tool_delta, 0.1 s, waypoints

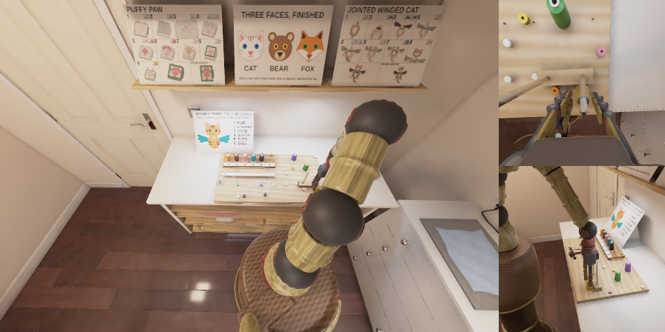R 411 859 504, 0 100 -1, 100 0 -2, 41. Base. Camera 1811, 0 80 61, 100 0 0

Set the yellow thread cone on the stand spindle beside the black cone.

R500500500499500499460 B500500500
